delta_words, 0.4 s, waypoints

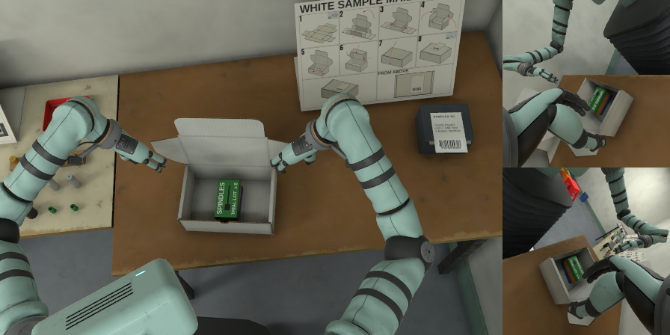R 10 978 469, -2 99 14, -97 2 -23, 47, tips 13 10 104, 18 69 105, 4 69 105. L -329 987 491, 4 99 12, -95 0 32, 48, tips 13 -8 105, 18 -69 106, 3 -69 105. Base. Camera 1189, -8 90 43, 100 9 0

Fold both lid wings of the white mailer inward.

R left 16 up 18 away 35 tipaway 3 ccw 16 tipright 4 close 3t500501500i500499500m500498500 L right 19 up 24 away 23 tipaway 4 cw 14 tipleft 3 close 10t500493499i500507499m500505500 B500500500
